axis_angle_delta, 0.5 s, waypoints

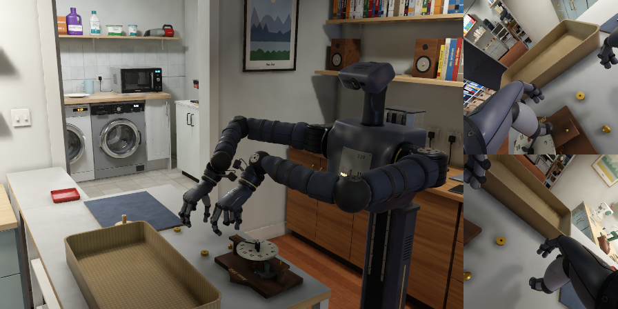R 563 -285 75, 1 0 -100, 100 0 1, 52, tips 15 13 124, 24 80 125, 6 80 126, -10 40 65, -22 40 58. L 566 -88 125, 2 0 -100, -100 0 -2, 52, tips 15 -13 125, 23 -80 126, 6 -80 126, -10 -41 64, -22 -39 59. Base. Camera 1219 914 666, -54 -81 -25, -83 55 1

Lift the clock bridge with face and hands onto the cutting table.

right position: -3.3 13.7 3.6; rotation: -0.01 -0.10 1.00 2.0; gripper: 5.2; thumb: 0.0 0.0 0.0; index: 0.0 0.0 0.0; middle: 0.0 0.0 0.0; ring: 0.0 0.0 0.0; little: 0.1 -0.1 0.2
left position: -4.3 15.0 0.7; rotation: -0.01 -0.12 0.99 2.3; gripper: 5.2; thumb: 0.0 0.0 0.0; index: 0.0 0.0 0.0; middle: 0.0 0.0 0.0; ring: 0.0 0.1 0.2; little: 0.1 0.0 0.0
